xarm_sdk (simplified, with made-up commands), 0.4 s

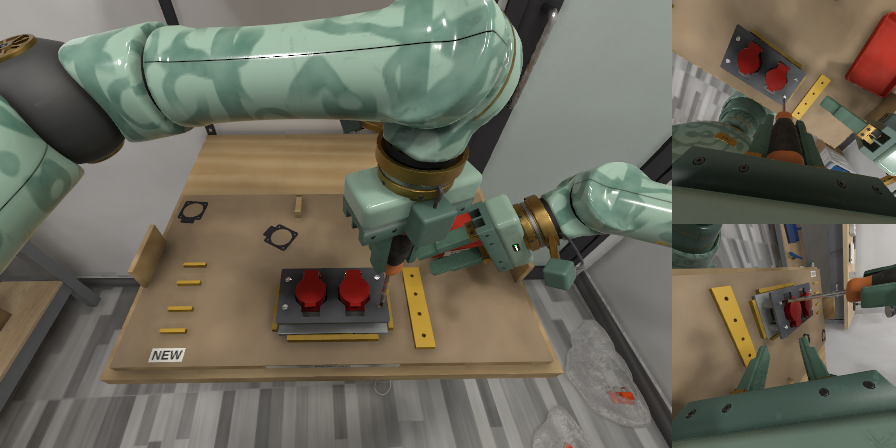R 401 -142 122, -1 82 -57, -1 57 82, 42. L 349 -67 209, 0 0 -100, 36 -93 0, 29. Base. Head 0 50. Camera 150 -1 500, 64 0 -77, 0 -100 0
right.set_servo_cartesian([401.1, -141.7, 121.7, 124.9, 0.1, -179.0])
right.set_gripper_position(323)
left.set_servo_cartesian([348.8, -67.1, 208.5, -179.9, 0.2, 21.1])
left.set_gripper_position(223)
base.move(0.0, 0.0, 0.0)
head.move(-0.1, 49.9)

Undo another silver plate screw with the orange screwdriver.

right.set_servo_cartesian([401.2, -141.6, 121.7, 124.9, 0.1, -179.0])
left.set_servo_cartesian([348.3, -67.2, 209.0, -179.5, 0.5, -34.7])
left.set_gripper_position(0)
base.move(0.0, 0.1, 0.0)
